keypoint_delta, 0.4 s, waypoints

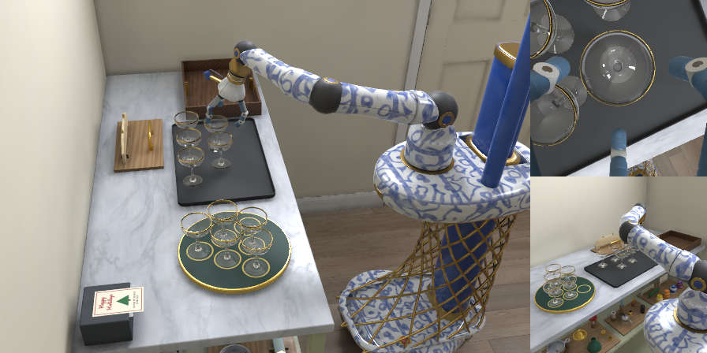R -129 998 1655, -32 94 11, 73 17 66, 97, tips 0 -56 146, 49 29 147, -49 28 146. Camera 1135, 1 60 80, 100 -1 0

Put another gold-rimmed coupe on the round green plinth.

R490536502499500500499500500t500501501i500500500m500500500
